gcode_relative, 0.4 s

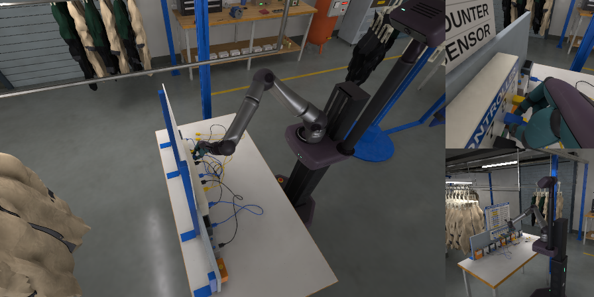R 678 -96 208, 55 -5 -83, -1 -100 5, 3, tips 15 34 124, 16 59 126, 7 45 63, -10 43 56, -22 41 51. Base. Camera 791 601 1087, -23 -61 -76, -94 34 1

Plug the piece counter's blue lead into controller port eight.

G91 G1 X-17.0 Y-6.0 Z16.4 A0.0 B0.1 C1.5 S15.7
M100 (thumb) 0.0 -18.0 3.4
M100 (index) -1.7 20.0 3.4
M100 (middle) 0.1 -0.6 3.3
M100 (ring) -0.1 -0.8 2.4
M100 (little) 0.2 -2.2 1.2
M100 (base) -0.3 -0.1 0.0
